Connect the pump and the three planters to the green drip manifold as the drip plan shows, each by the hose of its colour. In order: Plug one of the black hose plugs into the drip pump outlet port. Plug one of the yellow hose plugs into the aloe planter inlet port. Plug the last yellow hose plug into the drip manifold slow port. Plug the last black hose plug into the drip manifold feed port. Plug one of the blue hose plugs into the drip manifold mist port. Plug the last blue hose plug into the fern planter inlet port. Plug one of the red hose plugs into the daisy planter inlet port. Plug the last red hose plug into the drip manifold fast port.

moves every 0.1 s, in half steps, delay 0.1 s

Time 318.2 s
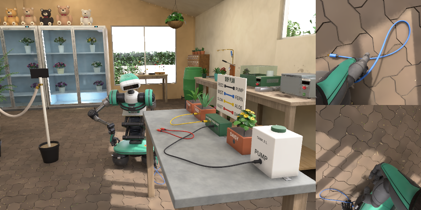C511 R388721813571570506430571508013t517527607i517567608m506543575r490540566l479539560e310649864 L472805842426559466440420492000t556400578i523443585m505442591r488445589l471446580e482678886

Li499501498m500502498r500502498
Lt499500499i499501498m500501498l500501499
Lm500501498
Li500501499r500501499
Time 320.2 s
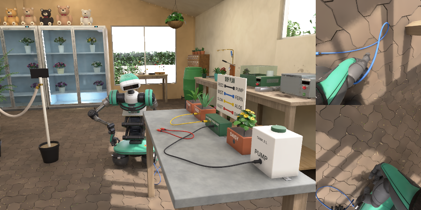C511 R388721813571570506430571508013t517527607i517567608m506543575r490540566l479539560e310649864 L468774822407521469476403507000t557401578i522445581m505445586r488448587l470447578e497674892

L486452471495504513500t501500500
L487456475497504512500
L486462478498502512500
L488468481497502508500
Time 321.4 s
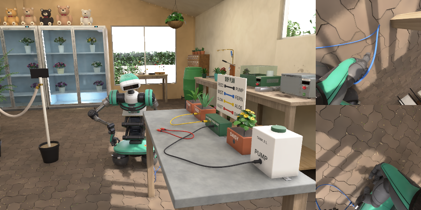C511 R388721813571570506430571508013t517527607i517567608m506543575r490540566l479539560e310649864 L464762815405510471487401510000t558401579i522445581m505445586r488448587l470447578e500673893

hold
hold
hold
R494494502497492508500t500497500i500503500 L496492495500502500500
R488488503494482516500t499496500 L492484491e497500503
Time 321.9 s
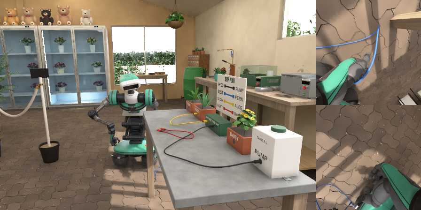C511 R388721813571570506430571508013t517527607i517567608m506543575r490540566l479539560e310649864 L464762815405510471487401510000t558401579i522445581m505445586r488448587l470447578e500673893

R488484503491478519500 L488478488500502500500
R489486505491478519500i500501500 L487476486500502500500
R491488504491476519500 L486474482500504500500
R491488504489476520500 L483470481498504501500
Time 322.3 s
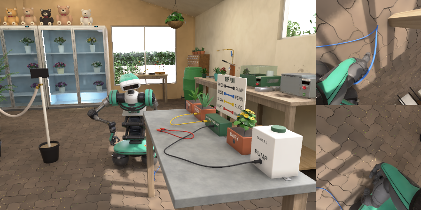C511 R384718814558581513420559490018t517523607i517570608m506543575r490540566l479539560e310648862 L461757812404510473487401510000t558401579i522445581m505445586r488448587l470447578e500673894

R491486504489476520500 L480466478498504501500
R492486506489476520500 L477464477500504500500
R494488507488474518500 L474462474501506502500
R493490505488472518500 L471462473499506503500
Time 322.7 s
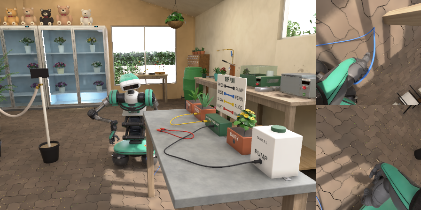C511 R382716816544589515416546470019t517523607i517570608m506543575r490540566l479539560e310648860 L456750808403510476488401511000t558401579i522445581m505445586r488448587l470447578e502673893

R493490505486472519500 L470460471499506503500
R494490507486472517500e497492493 L470460471500506500500
R497488508487470514500 L468458470500506500500
R496490506487470514500 L467460469498506501500e494506481
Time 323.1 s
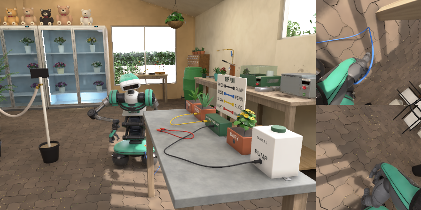C511 R380714817530595514420532449019t517523607i517570608m506543575r490540566l479539560e310646859 L450741802402509480489401512000t558401579i522445581m505445586r488448587l470447578e503673890

R497492508486470513500 L462460468499508503500e491508478
R499492507486470513500 L461462469501508502500
R499492507485470511500 L462464468500506500500
R499492507485468511500 L463464470500506500500t501500500
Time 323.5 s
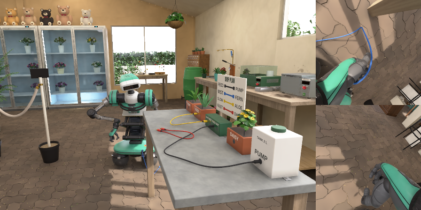C511 R379713818519598509431520430019t517523607i517570608m506543575r490540566l479539560e308645860 L442734795401508485490401512000t558401579i522445581m505445586r488448587l470447578e501674885

R498494510487466510500 L461466471498506501500
R499494507488466507500 L462468473498506501500
R501494506489466505500 L463470475501506502500
R499494509489466505500 L466472476501506502500
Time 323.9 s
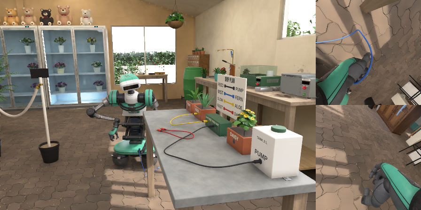C511 R379712819512599504450509414019t517523607i517570608m506543575r490540566l479539560e305642863 L434727790401507489491401513000t559401579i522445581m505445586r488448587l470447578e500675879

R499496509489466505500e481474512 L466476477500506500500
R501496508491466504500 L471480478500506500500
R501496506492466501500 L472482481500506500500
R501496506494464501500 L476484484500504500500
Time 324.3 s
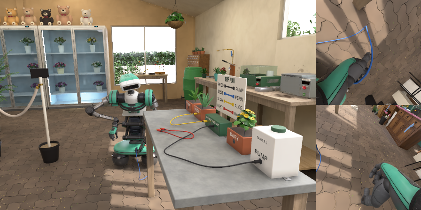C511 R379711820509600500469503405019t517523607i517570608m506543575r490540566l479539560e302637866 L428723786400507493492401513000t559401579i522445581m505445586r488448587l470447578e497676873

R499498509496464500500 L479484487
R501498506498464501500 L483488490500502500500
R502500506498464501500 L491494495
R505500507498462501500 L497496497
